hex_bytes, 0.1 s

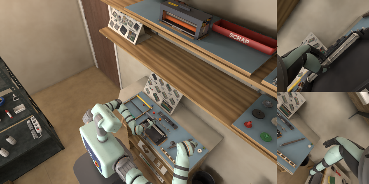R 276 1032 445, -1 100 0, 78 0 63, 81, tips 13 -10 103, 18 89 104, 3 90 105. L 97 1367 822, 44 84 33, -65 55 -52, 19, tips 13 -24 103, 18 -55 105, 4 -56 105. Base. Camera 1418, -2 74 67, 100 3 0

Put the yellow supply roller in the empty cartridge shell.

8008008008008008000008008008008008008008008008008027FD7F6800800800AD9800800800800800800800800800800800800
